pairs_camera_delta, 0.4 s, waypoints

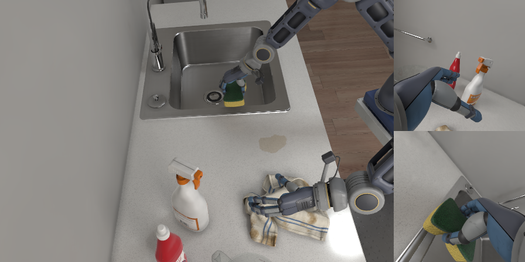R 131 -140 1322, 8 65 75, -99 -4 15, 45, tips 13 5 104, 17 63 105, 4 63 105, -11 67 103. L 167 141 874, -62 -20 76, 72 -52 45, 81, tips 13 10 103, 18 -89 104, 3 -90 105, -10 -90 102. Camera 2028, -9 -65 -75

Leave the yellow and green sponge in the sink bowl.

R: position x=-5 y=-8 z=+6 rotation rx=+0.3 ry=+0.7 rz=+0.1 grip=-17 thumb thumb_x=+0 thumb_y=+15 thumb_z=-1 index index_x=+0 index_y=-6 index_z=-1 middle middle_x=+0 middle_y=-5 middle_z=-1 ring ring_x=+0 ring_y=-2 ring_z=+0 | L: position x=+0 y=+1 z=+0 rotation rx=+0.3 ry=-0.4 rz=-0.2 thumb thumb_x=+0 thumb_y=+0 thumb_z=+0 index index_x=+0 index_y=+0 index_z=+0 middle middle_x=+0 middle_y=-1 middle_z=+0 ring ring_x=+0 ring_y=+0 ring_z=+0
